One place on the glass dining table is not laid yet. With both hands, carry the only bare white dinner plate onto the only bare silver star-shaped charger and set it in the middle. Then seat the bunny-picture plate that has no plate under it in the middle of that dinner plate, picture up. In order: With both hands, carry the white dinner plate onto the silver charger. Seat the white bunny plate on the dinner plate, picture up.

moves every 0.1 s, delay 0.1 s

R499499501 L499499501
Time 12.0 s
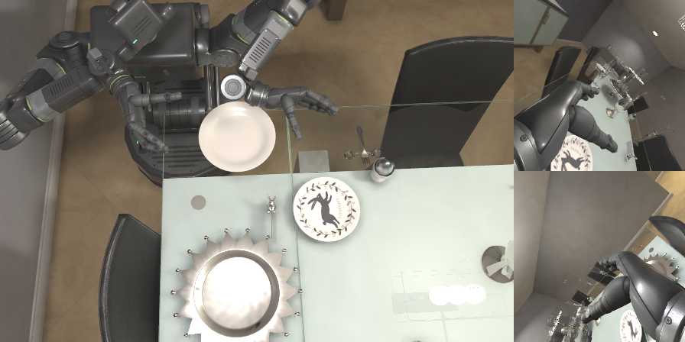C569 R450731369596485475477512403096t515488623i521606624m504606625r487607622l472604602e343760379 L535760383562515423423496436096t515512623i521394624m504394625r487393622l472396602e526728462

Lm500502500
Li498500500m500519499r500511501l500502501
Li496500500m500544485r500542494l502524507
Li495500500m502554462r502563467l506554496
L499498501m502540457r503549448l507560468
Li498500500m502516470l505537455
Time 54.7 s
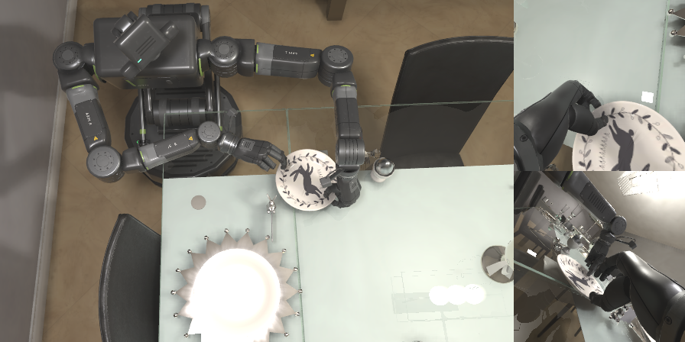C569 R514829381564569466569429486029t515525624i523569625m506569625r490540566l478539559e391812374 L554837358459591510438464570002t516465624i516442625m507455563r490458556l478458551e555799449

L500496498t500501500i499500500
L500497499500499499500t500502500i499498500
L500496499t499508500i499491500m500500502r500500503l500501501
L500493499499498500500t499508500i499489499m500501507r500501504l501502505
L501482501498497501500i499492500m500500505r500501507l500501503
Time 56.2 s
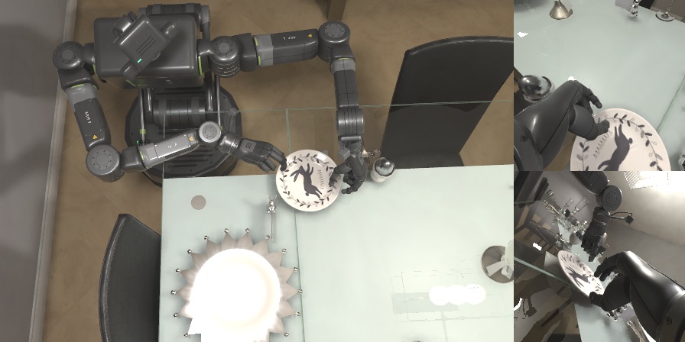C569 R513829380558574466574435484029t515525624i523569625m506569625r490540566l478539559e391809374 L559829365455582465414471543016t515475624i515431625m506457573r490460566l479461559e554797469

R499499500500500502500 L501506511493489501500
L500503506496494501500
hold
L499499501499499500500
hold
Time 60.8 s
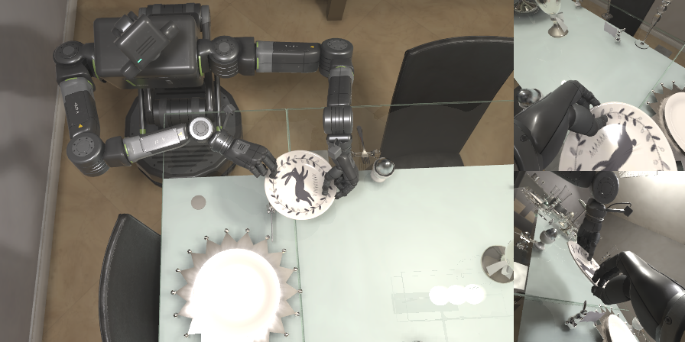C569 R506805365552575460573436475002t516538624i524555625m506554625r490543556l478542551e387789372 L547805349453578458415473544000t516464623i516443624m507455562r490457556l478458550e555797454

R475494464500508501500e481494496 L470494452499507499500
R474495463500507501500e480496496 L470495452499507499500e488496451
R474497463500507501500e481500496 L469497453499507500500
R473497462500507500500e481500497 L469496453499506499500
R473498462500507500500e482501497 L469498453499506499500
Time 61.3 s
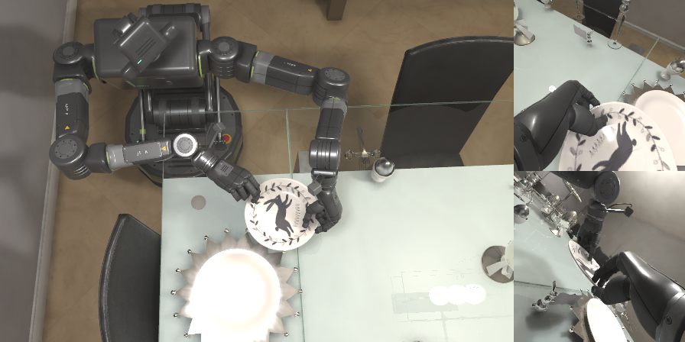C569 R494803346546575453569437466002t516538624i524555625m506554625r490543556l478542551e377787370 L532803325448578465421473555000t516464623i516443624m507455562r490457556l478458550e550795429

R474499462500506500500e483500498 L469498453499506499500
R475501462500506501500e485502498 L469500453499506500500
R475500463500507501500e487500499 L469499452499506499500
R475502463500508501500e489502499 L469501453499507499500
R476502464500508500500e492504499 L469503453499507499500
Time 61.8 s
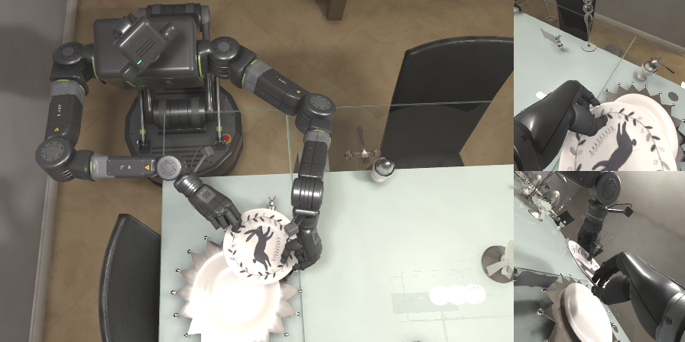C569 R482804327541575448565437459002t516538624i524555625m506554625r490543556l478542551e368788368 L518804302445578471428473563000t516464623i516443624m507455562r490457556l478458550e538793406

R476506465500508500500e493506499 L469507454499507499500
R478511466500508500500e495509499 L470511455499507499500
R480522469500508500500e497516499 L473521460499507499500
R484533475500506500500e499524498 L478532468499505500500
R489542484500504501500e499530499 L485542479499503500500
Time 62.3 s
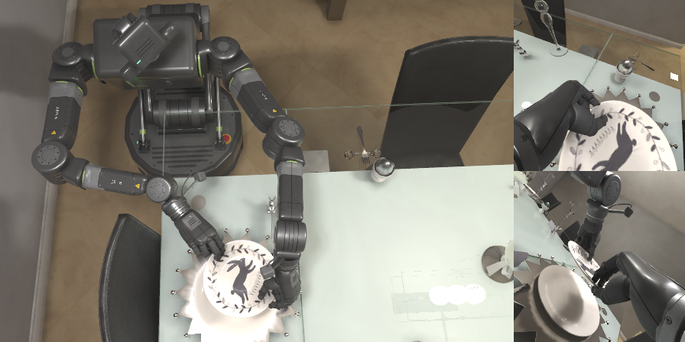C569 R472810309534575443559436450002t516538624i524555625m506554625r490543556l478542551e364791368 L504811280442578479437472572000t516464623i516443624m507455562r490457556l478458550e516790386

R493544491e500533499 L492545489
R497537497e501528501 L497537497
R498527500e501521501 L499527501
R499513502e501510501 L500513502
Re501504501
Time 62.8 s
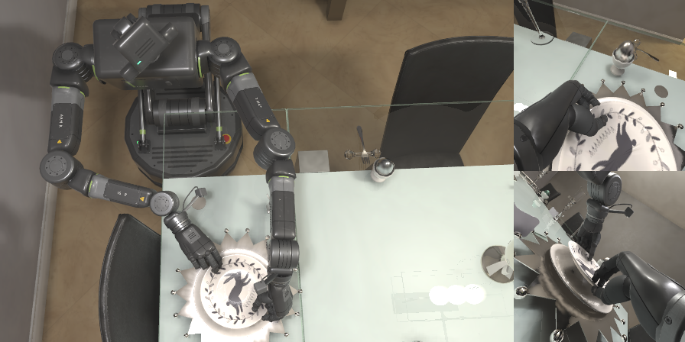C569 R470829305532575442558436449002t516538624i524555625m506554625r490543556l478542551e363805368 L501829275441578479438472574000t516464623i516443624m507455562r490457556l478458550e510798382

R499499501501500500500
L499497502499500499500
hold
hold
Rt500517494
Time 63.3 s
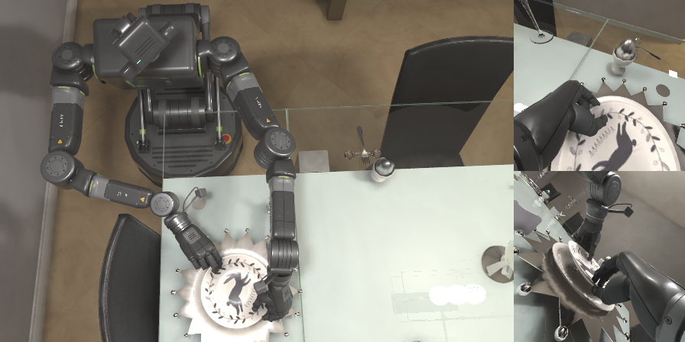C569 R470830305532575443558437449002t516538624i524555625m506554625r490543556l478542551e363806368 L501830275441578479438473574000t516464623i516443624m507455562r490457556l478458550e510799382

hold
hold
R498497502 L499497503
hold
hold
R499498502
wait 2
R499502501 L498501501
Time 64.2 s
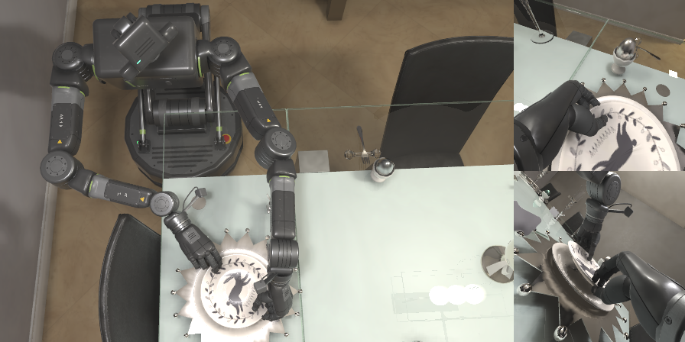C569 R470829305532575443558437449002t515538624i524555625m506554625r490543556l478542551e363806368 L501830275441578479438473574000t516464623i516443624m507455562r490457556l478458550e511799383

R499505501 L498504501
R499506500 L499506501
R499505501 L499505501
R499504501 L499504502
R499504502500500500500t500513495i499496499m500493497 L499503502
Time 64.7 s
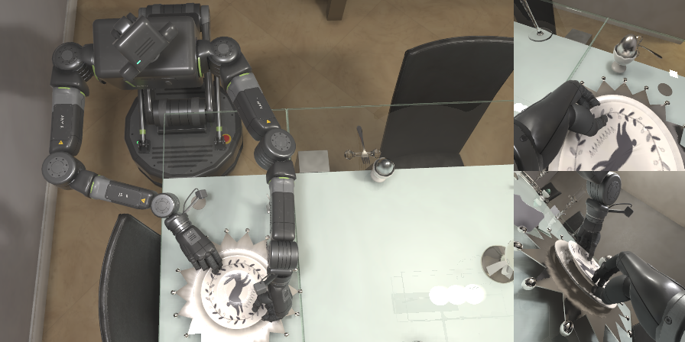C569 R470832305532575443558437449002t515538624i524555625m506554625r490543556l478542551e363808368 L501833275441578479438473574000t516464623i516443624m507455562r490457556l478458550e510800383

R499499501t500505499i500499500m500498499
R499496501t500499500i500501500m500501500 L499499502
R499494501t500498500m500501500
R499493501t500498500i500502500m500503500 Lt499486496
R499493502t500499499i500503500m500503500
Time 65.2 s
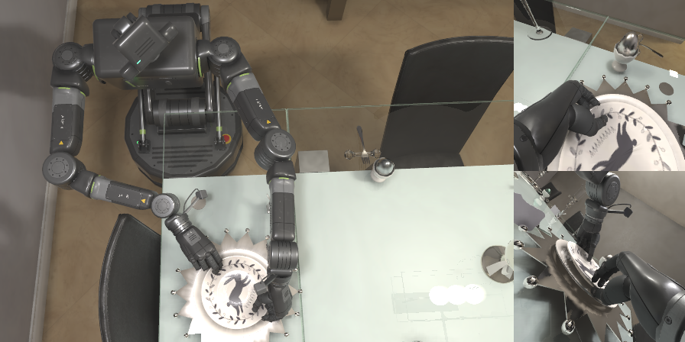C569 R470832305532576443558437449006t516534625i524556625m506555625r490543556l478542551e363808368 L501834275441578479438473574000t516464623i516443624m507455562r490457556l478458550e510801383

R499493502t500497499i500506500m500508500r500499501l500499501 Lt499490497i502509497
R499493501t500492499i500511500m500512500r500499502 L499497502t500497499i501503499
R499492501t500487499i500515501m500515500r500498506l501498505 L498496502t500501500i500501500
R499494501t500490500r500499504l501499503 L498496502t500502500i499499500
R499495501r500499507l501498504e501495499 L499496502500500500500t500502500i499499500
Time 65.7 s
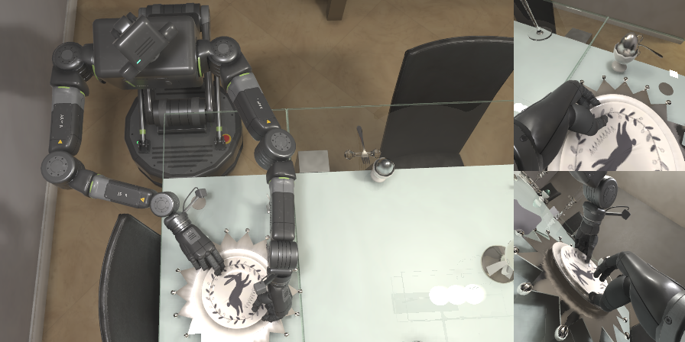C569 R470829305532575443558436449033t515523624i524571626m506571625r490541560l478540554e363807368 L501834275441578479438473574001t516465624i516442625m507455562r490457556l478458550e510801383

R499497501l501499503e501496499 L499495502t500503499i500498499
Rt499498500e501498500 L499495502t500506500i500494500m500500502r500501501l500501501
Rt499498500r500500502l500500502 L498495502t499512501i499486501r500501502l501503503
L499495502i499485501m500501507r500502506l500501504
Rt500499500l500500501 L499495502i500488500m500502508r500501504l500501503
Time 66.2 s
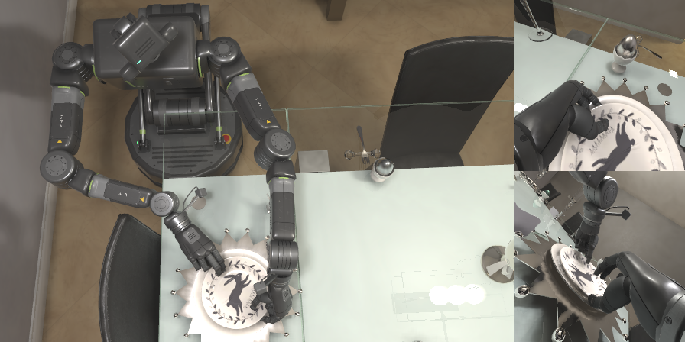C569 R470829305532575443558437449039t515520624i524574626m506574625r490541566l479539558e363805368 L501832275441578479438473574017t516474624i515430625m507455564r490458558l478460552e510800382

L499496502t500503500m500501508r500503504l500500505
R499499501 Lt500502500r500502504
Li500499500l501500504
Rt500499501
Li499500500m500500501r500499501
Li499501500r500499501
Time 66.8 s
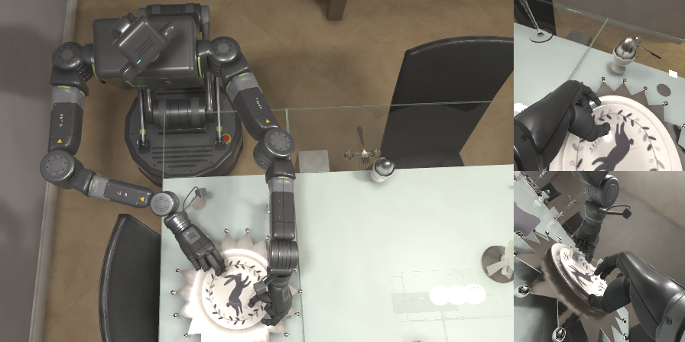C569 R470829305532576443558437449038t515520624i524574626m506574625r490541566l479539559e363805368 L501831275441578479438473574024t515479624i516423625m507456574r490461565l479461559e510799382

Rt500498500 Li499502500r500499501
Li500502501
R499499500 Li500502501
L499499502
hold
Li500501499
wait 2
R498488502 L499487504
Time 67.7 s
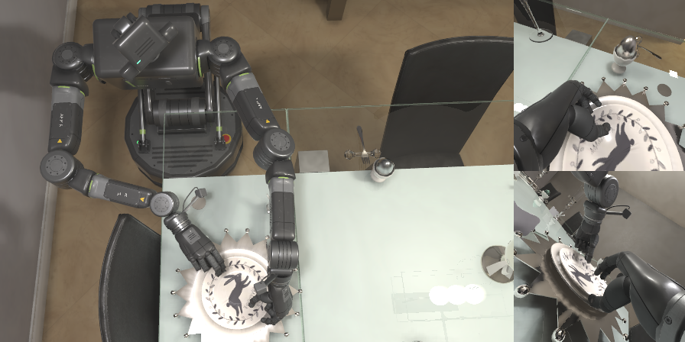C569 R470829305532576443558437449039t515520624i524574626m506574625r490541566l479539559e363805368 L501832275441578479438473574022t515479624i515427625m507456574r490460566l479461559e510799382

R497475504t500496500i500502499m500502500 L500474506t500502500i500498500
R493461509t500497500 L503461513
R490456515i500502500m500502500e488472500 L504457519t500504500i500497500
R486460518t500498500i500503500m500504500e484473501 L507460524i500497500
R485466520m500503500e483477502 L507465525t500503500i500497500
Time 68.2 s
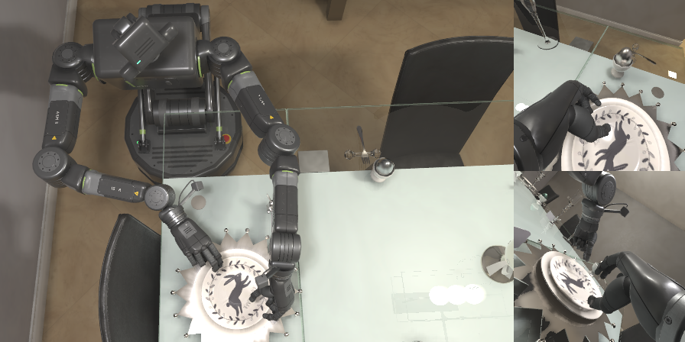C569 R468817308532575443558436449044t515517624i524576625m506576625r490541566l479539559e360798367 L502820278441578479438473574026t515481624i515425625m507456574r490460566l479461559e514795385

R483471521t500496500i500505500m500505500e482482503 L509470528t500504500i500496500
R482472523t500498500i500502500m500502500e481483504 L510473531t500503500
R480473528t500495500i500505500m500505500e478483505 L512474536t500505500i500495500
R478475531t500498500i500502500m500502500e476484506 L513474539t500502500i500498500
R479479528t501496500i500503500m500503500e479487506 L511478536t500503500i500497500
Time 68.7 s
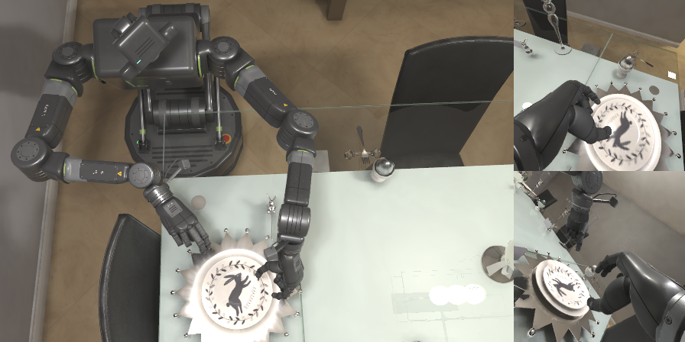C569 R460802318532575443558436449053t514513624i524581625m506581625r490541566l479539559e351787369 L507806292441578479438473573034t515487624i515419625m507456574r490460566l479461559e527792394

R483484521e484491505 L508484528
R490492513e491495503 L504492516
R496497505
hold
hold
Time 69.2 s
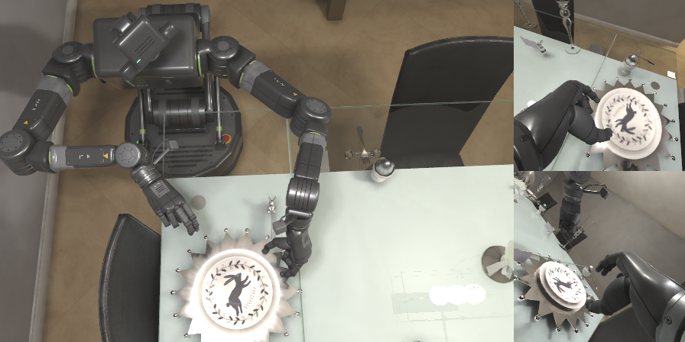C569 R453796327532575443558436449059t515509625i524584625m506584625r490541566l479539559e344783371 L511799304441578479438473573038t515489624i515417625m507456574r490460566l479461559e535792402

L499498501
hold
hold
L499498500
hold
hold
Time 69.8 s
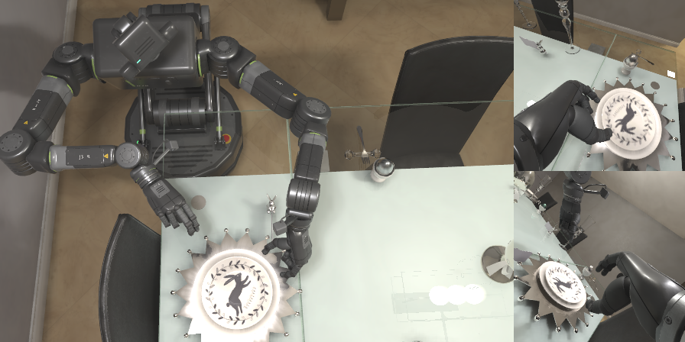C569 R453796327532576443558437449060t515509625i524584625m506584625r490541566l479539559e344783371 L511799303441578479438473574038t515489624i515416625m507456574r490460566l479461559e535792402

L499498501
hold
hold
hold
hold
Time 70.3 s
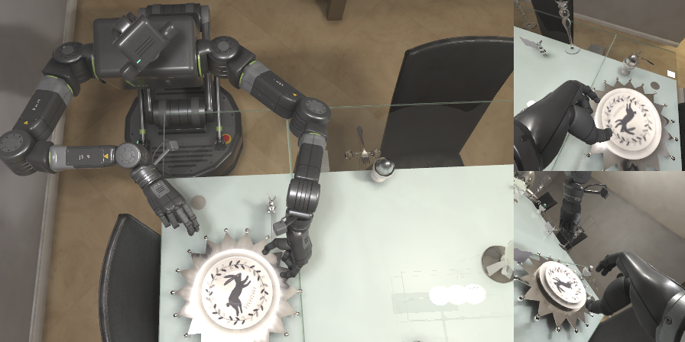C569 R453796327532576443558437449060t515509625i524584625m506584625r490541566l479539559e344783371 L511799303441578479438473574038t515489624i515416625m507456574r490460566l479461559e534791402

hold
hold
hold
hold
hold
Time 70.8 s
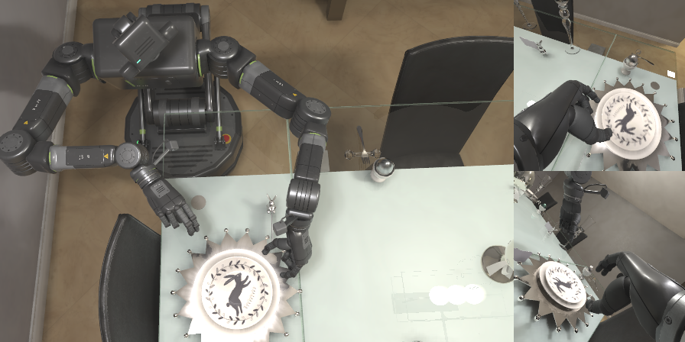C569 R453796327532576443558437449060t515509625i524584625m506584625r490541566l479539559e344783371 L511799303441578479438473574038t515489624i515416625m507456574r490460566l479461559e534791402

done
